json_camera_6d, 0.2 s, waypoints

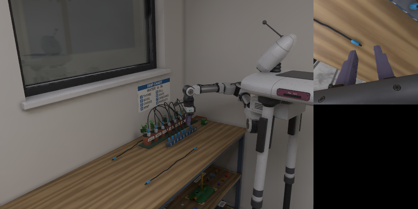R 212 124 1752, 2 96 29, -12 -28 95, 29. Base. Camera 1660, -3 -96 -28
{"arm": {"position": [0.212, 0.124, 1.752], "rotation": [-0.993, 0.056, -0.105, -0.117, -0.284, 0.952], "gripper": 0.029}, "base": [0.000, 0.000, 0.000]}

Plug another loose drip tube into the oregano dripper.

{"arm": {"position": [0.212, 0.123, 1.753], "rotation": [-0.993, 0.055, -0.105, -0.116, -0.284, 0.952], "gripper": 0.029}, "base": [0.010, 0.025, 0.000]}
